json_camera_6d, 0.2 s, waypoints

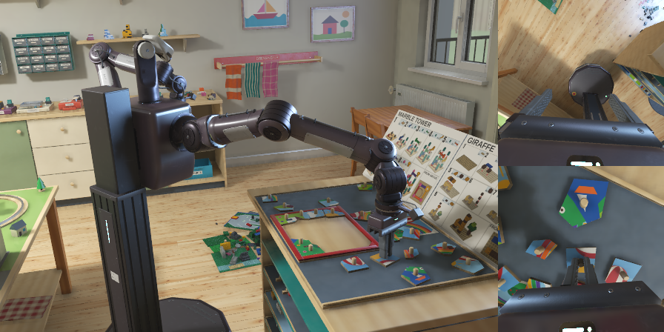R 371 234 1244, 4 95 32, -78 23 -58, 11. L -277 -124 1858, 4 95 32, 74 18 -64, 110. Base. Camera 667, -4 -95 -32
{"right": {"position": [0.371, 0.234, 1.244], "rotation": [0.620, 0.223, -0.752, -0.783, 0.228, -0.578], "gripper": 0.011}, "left": {"position": [-0.277, -0.124, 1.858], "rotation": [0.667, -0.265, 0.696, 0.743, 0.182, -0.644], "gripper": 0.110}, "base": [0.000, 0.000, 0.000]}

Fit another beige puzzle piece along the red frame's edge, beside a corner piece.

{"right": {"position": [0.370, 0.225, 1.241], "rotation": [0.620, 0.221, -0.752, -0.783, 0.230, -0.578], "gripper": 0.000}, "left": {"position": [-0.277, -0.123, 1.858], "rotation": [0.668, -0.264, 0.696, 0.743, 0.183, -0.643], "gripper": 0.110}, "base": [0.000, 0.000, 0.000]}
